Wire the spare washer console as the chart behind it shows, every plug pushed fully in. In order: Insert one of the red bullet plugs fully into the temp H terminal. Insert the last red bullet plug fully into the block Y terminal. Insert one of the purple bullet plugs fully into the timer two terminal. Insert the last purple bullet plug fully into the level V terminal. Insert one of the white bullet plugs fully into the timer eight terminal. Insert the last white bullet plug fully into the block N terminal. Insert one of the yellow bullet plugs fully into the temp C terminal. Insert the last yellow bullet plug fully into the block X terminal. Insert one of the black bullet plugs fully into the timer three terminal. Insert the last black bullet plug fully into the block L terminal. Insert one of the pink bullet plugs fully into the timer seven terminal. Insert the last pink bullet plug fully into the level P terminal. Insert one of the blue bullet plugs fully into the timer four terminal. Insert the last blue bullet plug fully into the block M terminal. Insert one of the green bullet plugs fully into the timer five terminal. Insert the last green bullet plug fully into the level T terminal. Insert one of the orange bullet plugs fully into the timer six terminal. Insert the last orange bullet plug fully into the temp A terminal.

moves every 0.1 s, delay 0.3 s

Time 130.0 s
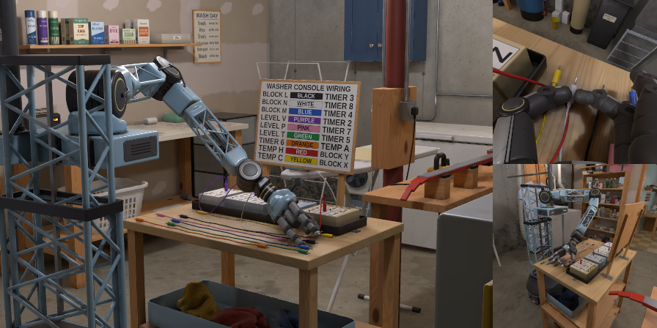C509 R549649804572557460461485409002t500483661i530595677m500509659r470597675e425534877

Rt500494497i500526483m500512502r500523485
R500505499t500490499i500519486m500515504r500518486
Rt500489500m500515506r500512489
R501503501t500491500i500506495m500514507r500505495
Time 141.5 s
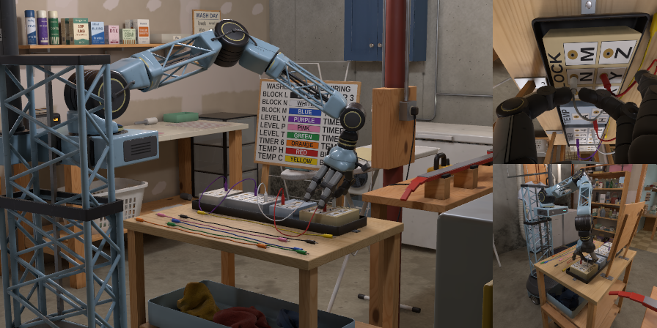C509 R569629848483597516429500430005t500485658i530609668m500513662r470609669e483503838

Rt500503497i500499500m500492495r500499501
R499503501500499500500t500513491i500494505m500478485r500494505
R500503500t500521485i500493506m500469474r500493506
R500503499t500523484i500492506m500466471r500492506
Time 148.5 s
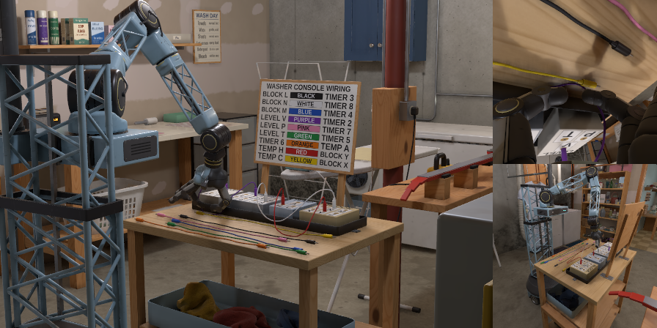C509 R462649889485594531405478524020t500478657i530625657m500521660r470625657e409487869

R494503491m500500501
R492502487
R490502484
R489502485
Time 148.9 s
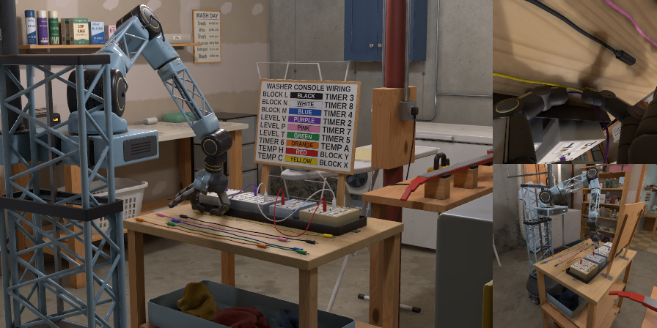C509 R461652888484594531405477522019t500478658i530625657m500520659r470625657e410490870

R489502484t500498501
R490502484
R491502485e497501500
R492501489e497501500
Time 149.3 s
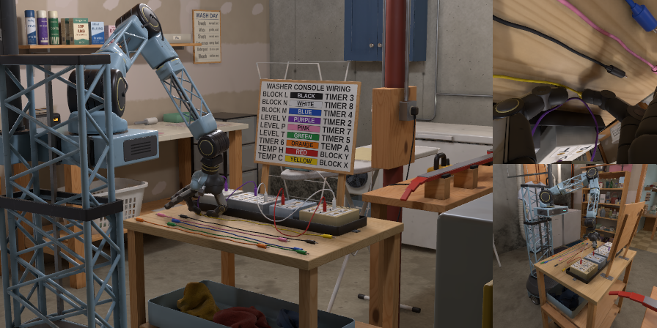C509 R458652883484594531405477522019t500478658i530625657m500520660r470625657e409488870

R495496493e500497498
R499491498e500492497
R502487501500496500500
R501486502499491499500t500501500
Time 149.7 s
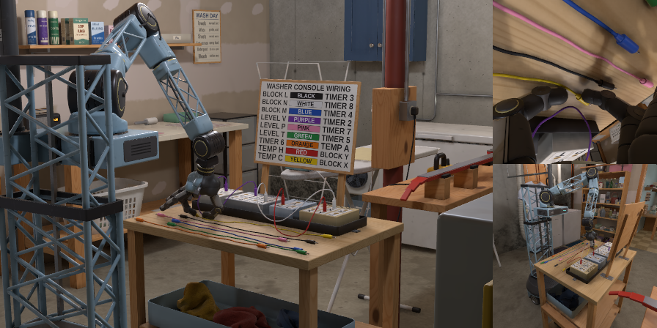C509 R455652877484594530405477522020t500477658i530625657m500520660r470625657e407488870

R500486503498486497500
R500486505498484496500
R500487507498482495500
R500488508498482495500
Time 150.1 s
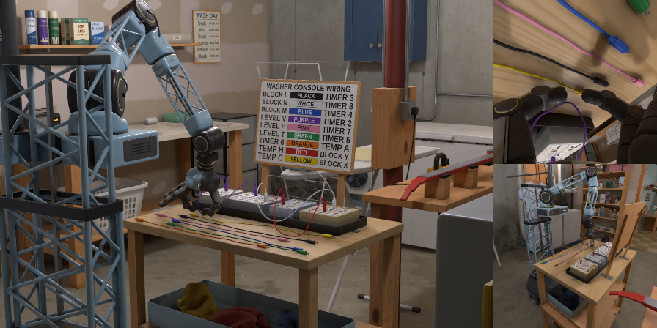C509 R454648877483594529404477516021t500476658i530625657m500520660r470625657e406484868

R500490510498481495500
R499491511498481495500
R499493513498482495500e482501501
R498495513498482496500
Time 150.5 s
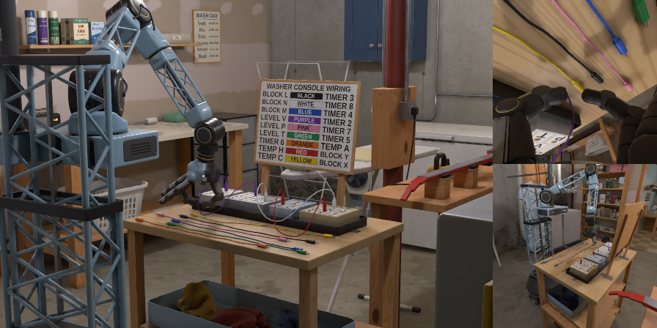C509 R454642879482596523402483493020t500477658i530625657m500520660r470625657e401481867

R497496513498485496500
R498497510498488497500
R499498506499493498500
hold
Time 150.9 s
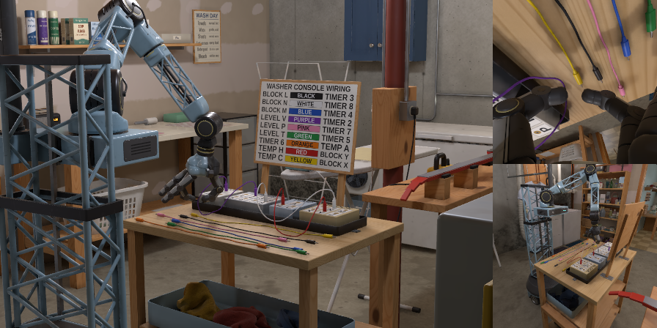C509 R454639884484597516406489469020t500477658i530625657m500520660r470625657e395480867

hold
hold
R499500500
hold
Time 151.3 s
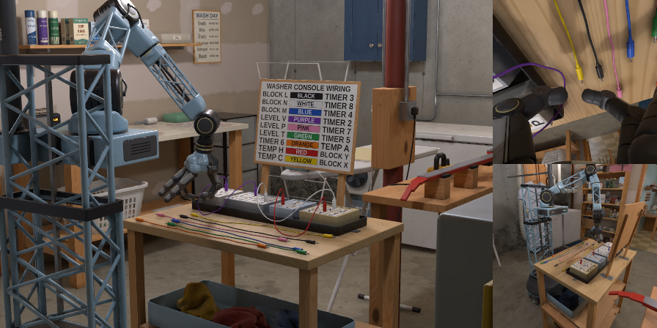C509 R454639887485598512410491458020t500477658i530625657m500520660r470625657e392481867

R500502499502499501500
R499506497505498504500
R499510495508496507500
R499511494511494510500
R499511494514493511500
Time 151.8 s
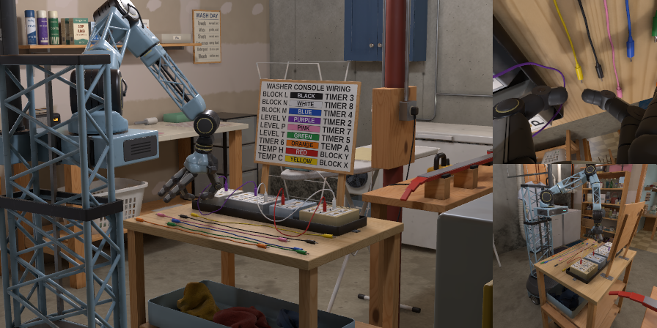C509 R453639887485598513410491458020t500477658i530625657m500520660r470625657e392481867

R498511495515493512500
R499512495514493512500
R499512496514492512500e547524501
R501512497514493511500e544526501
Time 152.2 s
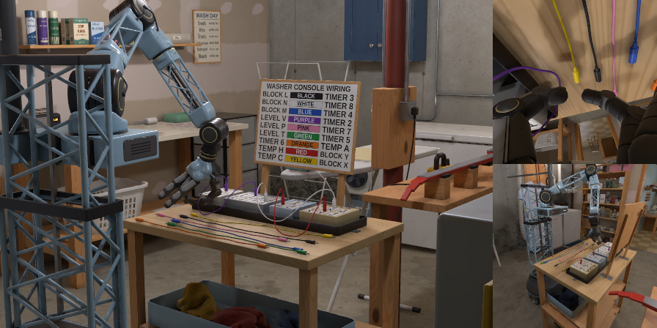C509 R452643885472593524414488450020t500477658i530625657m500520660r470625657e407482867

R500512497512495510500
R501512498508497507500
R500512499
R500510500501499501500t500504500m500496500
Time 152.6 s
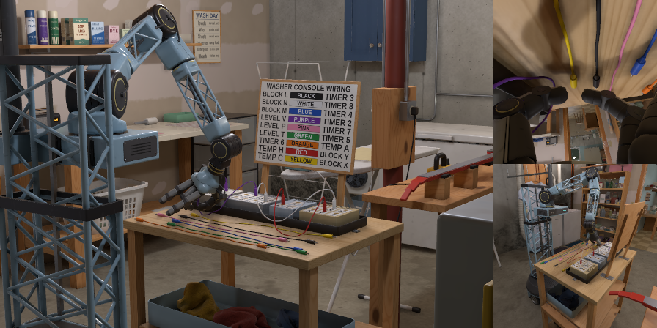C509 R451647884456582538422486439020t500477658i530625657m500520660r470625657e425491868

R499507500t500505500m500495500
R500507500m500495500
Rt500504500m500495500
Rt500503500m500495500
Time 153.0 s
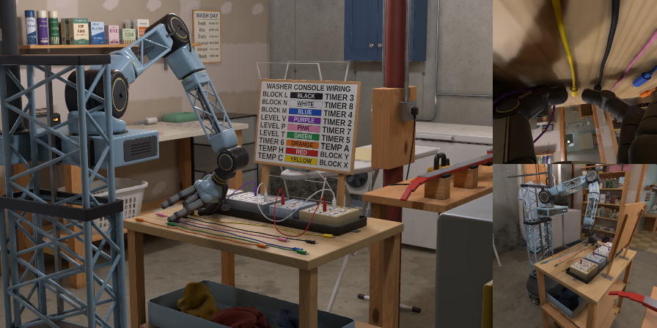C509 R451651883450576542425487436019t500478658i530625657m500520660r470625657e433497868

Rt500503500m500495500
R498505499t500503500m500495500
Rt500503501m500501500
Rt500502499i500499501m500494497r500499501
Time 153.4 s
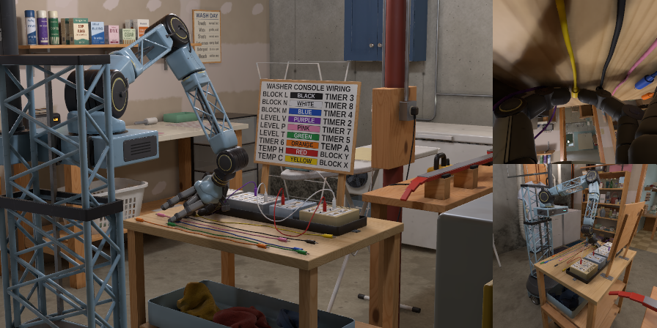C509 R452652884451576543424488436008t500482658i530625657m500514660r470625657e433497868

Rt500511494i500495504m500480488r500494505
Rt500518488i500493506m500469477r500493506
Rt500521486i500493506m500466473r500492506
R498504500t500522486i500492506r500492506
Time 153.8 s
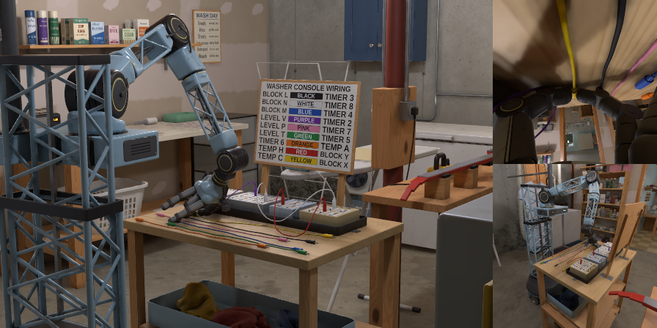C509 R452652884451576543425488436005t500484657i530625657m500512660r470625657e433497868

R498503500i500492506m500465472r500492506
R498499500i500492506r500492505
R499494499i500492506r500492505
R500485499t500523485i500492506m500464471r500492505
